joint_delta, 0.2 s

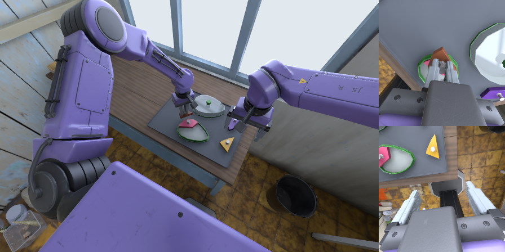R joints 124 17 65 104 95 85 -130, 424 -3 268, 0 0 -100, 0 -100 0, 94. L joints 125 22 12 95 -28 -43 85, 524 284 94, 1 0 -100, 78 -62 1, 16. Torso joints 745. Camera 111 32 707, 47 25 -85, 47 -88 0

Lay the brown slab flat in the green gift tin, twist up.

R500500500501499499501500 L570430457632524592672497
